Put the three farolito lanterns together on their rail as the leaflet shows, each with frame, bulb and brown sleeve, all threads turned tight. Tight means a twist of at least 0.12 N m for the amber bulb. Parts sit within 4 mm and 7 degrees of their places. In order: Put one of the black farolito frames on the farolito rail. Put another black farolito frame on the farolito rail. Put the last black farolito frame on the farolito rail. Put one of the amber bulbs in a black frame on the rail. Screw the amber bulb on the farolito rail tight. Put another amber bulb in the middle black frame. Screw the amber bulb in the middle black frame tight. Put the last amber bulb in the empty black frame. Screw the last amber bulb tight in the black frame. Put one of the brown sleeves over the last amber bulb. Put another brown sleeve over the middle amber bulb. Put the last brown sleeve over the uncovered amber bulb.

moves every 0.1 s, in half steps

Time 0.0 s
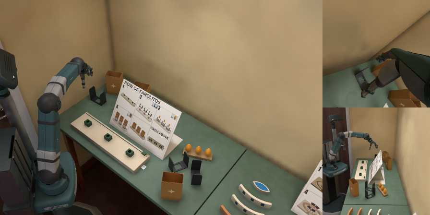C544 R393809620500600500515500599096t515488623i524605624m506606625e379747504

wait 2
Ri501500500
Ri502500500m501500500
Rm502500500
Rm502500500
hold
Ri501500500
hold
Rt500501500i500499500m500499500
R503502499498504504500t500511501i500485501m500488500
R506504500496512509500t500513501i500485501
R514510502493526517500t500514501i500487500m500488500
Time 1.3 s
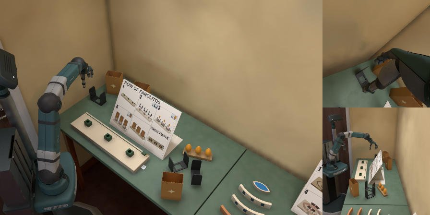C544 R394810620496600498521503598079t515499624i524591625m506596625e380747504

R522516500489542526500t500513500i500489500m500488500
R528520501486554533500t500513500i500488500m500488500
R532524500483564536500t500512500i500488500m500488500
R535524499483568536500t500511500i500488500m500488500
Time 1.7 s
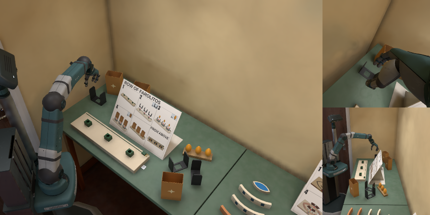C544 R398814620473596495551518584053t515512624i524579625m506583625e382751510

R533524498484570534500t500510500i500493500m500488500
R534524497483572532500t500509500i500495500m500493500
R531526498482574529500t500502500i500496500m500495500
R531526498480574527500t500503500i500497500m500497500
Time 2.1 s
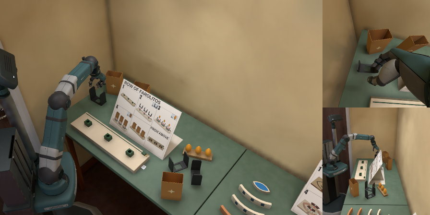C544 R404819620449586506580545539033t515522625i524570625m506571625e386755515

R530526495481576525500t500502499m500497499
R530526495480576522500t500505499i500497499m500497499
R528524494480576518500t500502500i500499500m500499500
R528524496481572516500t500503500i500498500m500498500
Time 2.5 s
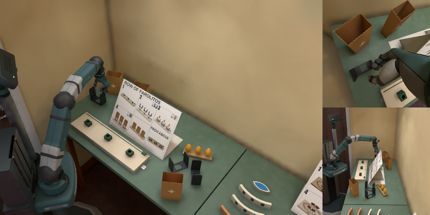C544 R409824620444580524579560487027t515526624i524567625m506568625e390761521

R523522496482568512500t500499501i500502501m500501501
R516516498484554508500
R510510497490536504500t500498500
R505506498495520502500
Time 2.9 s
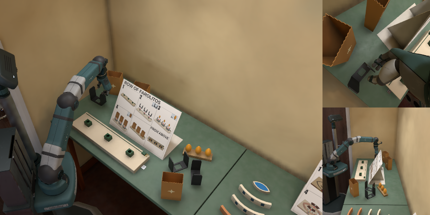C544 R413827620451580535566560455029t515525624i524569626m506569626e392766526

R503502499497508501500
hold
hold
hold
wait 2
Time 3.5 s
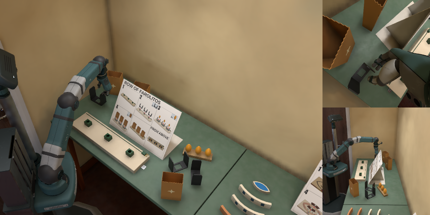C544 R413827620451580535565560453030t515525624i524569626m506569626e392766526

R502512501
R503526503500498500500t500506500i500493499m500494499
R503546503t500511500
R502556501500498500500t500507500i500494500m500495500
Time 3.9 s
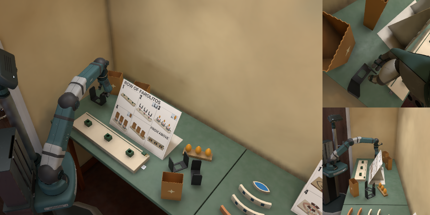C544 R413833620451580534565560454020t515529624i524564625m506565625e392768527

R500550500t500504500i500495500m500496500
R500538500t500503500i500496500m500496500
R500520500t500501500i500499500m500499500
R501508498t500505498i500498499m500498499
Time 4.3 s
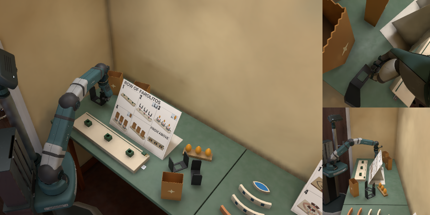C544 R413841620451580534566560454012t515533625i524560625m506561625e393769528

hold
Rt500505499i500497500
Rt500503500i499498500
Rm500498500
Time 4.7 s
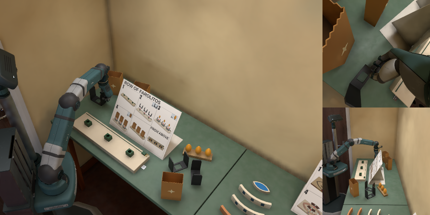C544 R414841620451580534566560454009t515535624i524559626m506560625e393769528

hold
Ri500498499
hold
hold
R497490501
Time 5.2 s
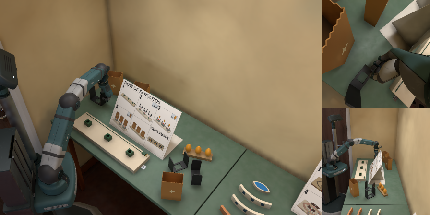C544 R414841620451580534566560454009t515535624i524559625m506560625e393769528

R498478499
R500470496t500503499
R500468489i500498499m500498499
R497468471
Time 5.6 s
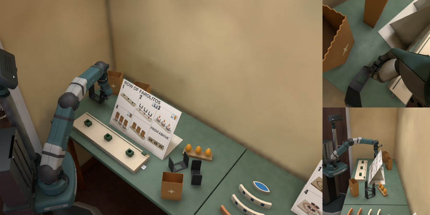C544 R413836619451580534566560454006t515537623i524558625m506559625e392767526

R493470448500502500500i500498500
R492466423
R490462407500502500500
R490462399500502500500
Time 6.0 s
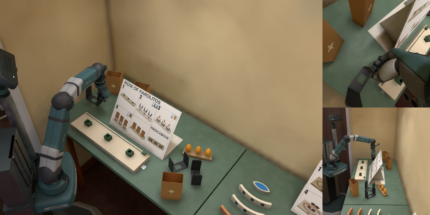C544 R412830608451580535565560454005t515537623i524557625m506558624e389754513

R489464394
R492468393497502501500
R495474392497504501500
R498480389497504501500
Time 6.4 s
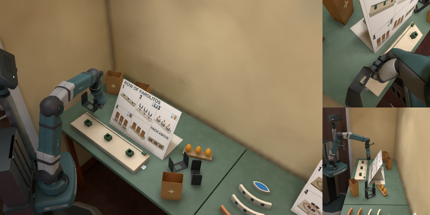C544 R410823583452580537564560452005t515537623i524557625m506558624e384743493

R502486390497504501500
R503494402497504501500
R506502418499504502500
R507506440
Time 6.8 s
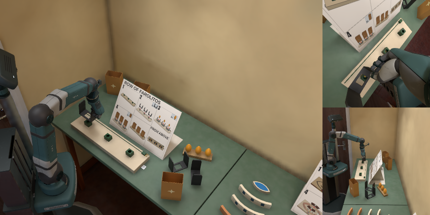C544 R410821564453580538562560450005t515537623i524557625m506558624e379738476

R507506462
R503504482
R500500496500500500500
R500500500
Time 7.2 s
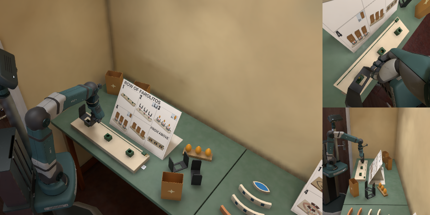C544 R411822557453580538562560450005t515537623i524557625m506558624e377738472

hold
hold
hold
hold
R493502501500508500500
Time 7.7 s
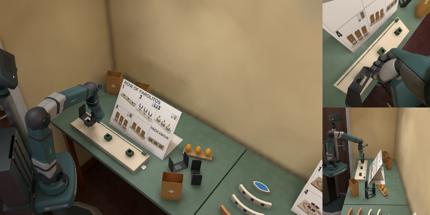C544 R411822557453580538562560450005t515537623i524557625m506558624e377738473

R488506504500514500500
R490520503500512500500
R495532502
R495534502
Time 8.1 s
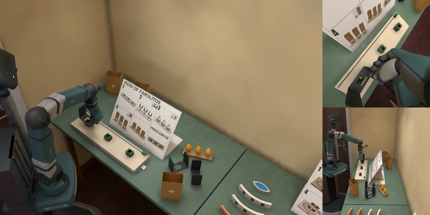C544 R410826558456580541558560445005t515537623i524557625m506558624e377738473

R492526503
R490520509
R488518513
R490520509
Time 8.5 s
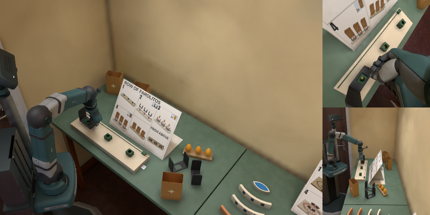C544 R408831560456580541558560445007t515536624i524557625m506559624e378738476

R493518506m500498499
R497512503
Rt501504499
hold
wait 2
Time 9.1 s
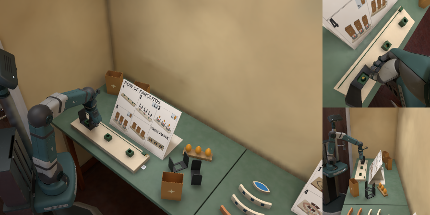C544 R407833560456580541558560445009t515534624i524557625m506559624e379739477

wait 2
Rt500503500m500499500
R497502501t499500500i500499500m500499500
Rt500498500i500502500m500502500
Rt500497499i500505500m500505500
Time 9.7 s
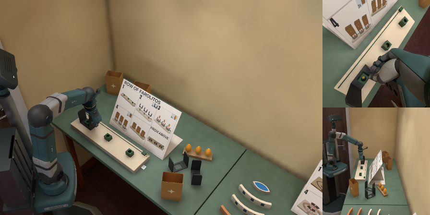C544 R407833561456580541558560445011t515532625i524557625m506559624e378739477

Rt500493499i501512500m500510500
Rt500492500i500512500m500507501
Rt500495500i500507500m500505501
hold
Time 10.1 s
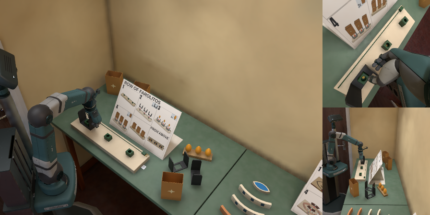C544 R407834561456580541558560445029t515525624i524569625m506568625e378739477

R501494498
R501484498e500486500
R500474500e501472503
R502464501e501460503
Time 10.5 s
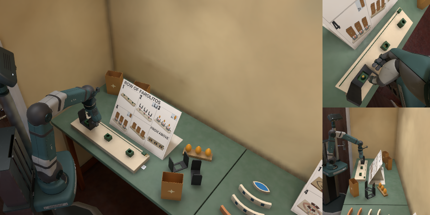C544 R407829561456580541558560445029t515525624i524569625m506569625e378736477

R500456500i500500501e500458500
R500446500e499456497
R500446500e499456497
R500452500e500456500
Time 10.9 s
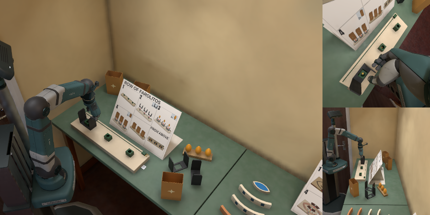C544 R407819561456580542558560445029t515525624i524569626m506569625e378727476

R500458500e500456500
R500458500e500456500
R501456498e500458500
R501458498e500458500
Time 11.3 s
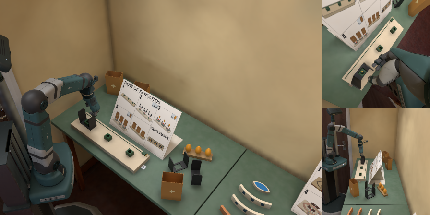C544 R407810560456580541558560445029t515525624i524569626m506569625e378718476

R500458500e500458500
R500460500e501458503
R500458500e499458502
R500458500e500458500
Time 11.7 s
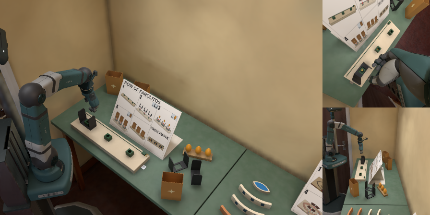C544 R407801561456580541558560445029t515525624i524569626m506569625e378709476

R500458500e500458500
R500458500e500458500
R500458500e500458500
R500458500e500458500
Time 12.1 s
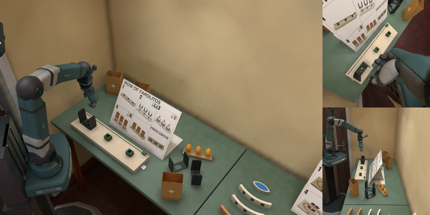C544 R407792561456580541558560445029t515525624i524569626m506569625e378700476

R500458500e500458500
R500460500e500458500
R500464500e501458503
R501472498e502460505
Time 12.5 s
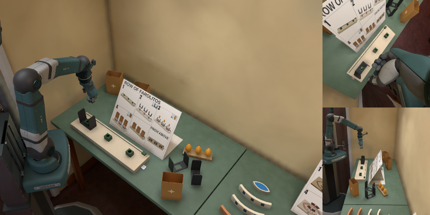C544 R407784561456580541558560445029t515525624i524569626m506569625e378691477

R501484498e501474503
R500494500
hold
hold
hold
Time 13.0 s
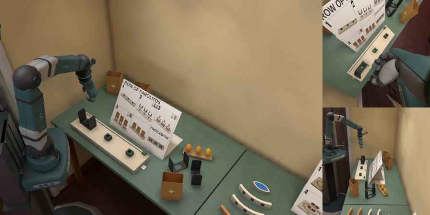C544 R407783561456580541558560445029t515525624i524569626m506569625e379688477

hold
B500500496
B500500489
B500500479
B500500469
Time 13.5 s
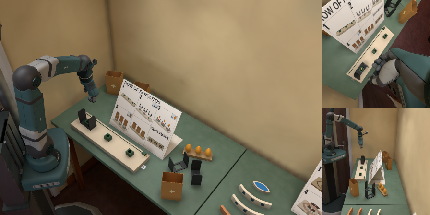C544 R409783560457580542557560444029t515525624i524569626m506569625e379688476

R501500498500502500500 B500500459
B500500451
B500500444
R502498499 B500500437
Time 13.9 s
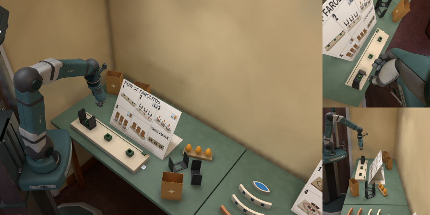C544 R422783551464580548548560436029t515525624i524569626m506569625e381688473

B500500430
B500500424
B500500421
B500500418
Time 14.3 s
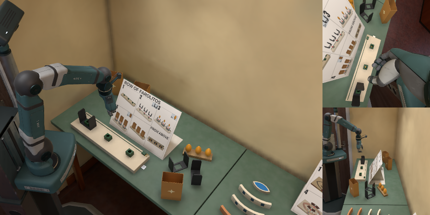C544 R440783535475580555533560427029t515525624i524569626m506569625e383688468

B500500416
B500500415
B500500416
B500500417
